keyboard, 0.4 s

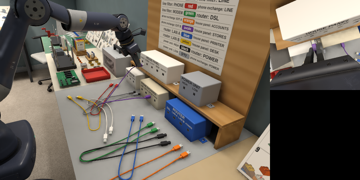R 16 326 879, 39 90 20, 44 0 -90, 13. Base. Camera 486, 0 48 88, 100 -1 0

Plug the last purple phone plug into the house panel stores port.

> d9 r1 w3 x13
